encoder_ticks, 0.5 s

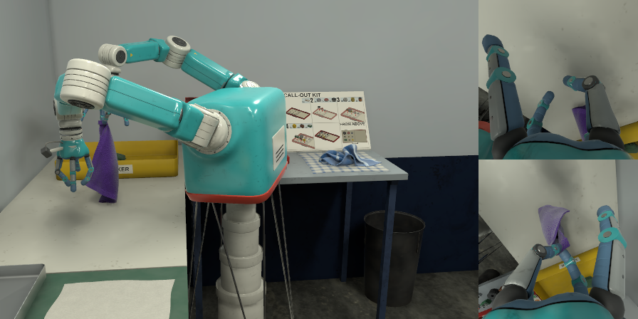R joints 123 27 -86 79 -63 78 -61, 450 51 277, 14 14 -98, 72 -70 1, 0, tips 0 0 121, 76 0 122, 0 10 121, -76 0 122. L joints 114 79 -110 118 -71 70 82, 405 302 150, -1 -1 -100, 87 49 -1, 24, tips 0 19 123, 92 0 112, 0 -19 123, -95 0 109. Torso joints 380. Base. Camera -384 1455 573, 25 -93 -26, -97 -26 0
3448,2361,1064,2945,1333,2930,1357,0,0,0,121,76,0,122,0,10,121,-76,0,122,3347,2945,795,3392,1244,2850,2979,24,0,19,123,92,0,112,0,-19,123,-95,0,109,380,0,0,2048

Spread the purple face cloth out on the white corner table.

3403,2431,1028,3146,1316,2888,1468,0,0,25,98,75,0,122,0,-25,89,-75,0,122,3347,2945,794,3393,1243,2850,2979,24,0,19,123,96,0,108,0,-19,123,-97,0,108,380,0,0,2048
